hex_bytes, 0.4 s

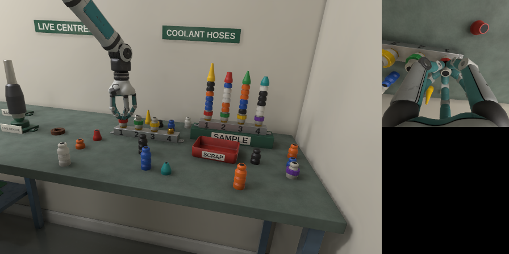R -270 286 917, 0 100 0, -54 0 84, 17, tips 0 -16 146, 16 -5 146, 10 14 146, -10 13 146, -16 -5 145. Base. Camera 1231, 2 33 94, 100 -6 0

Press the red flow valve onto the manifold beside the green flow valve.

8068017EA800800800FFF80065A9229D476A9DD91C98C9DE6DC9859D363876E9C7800800800
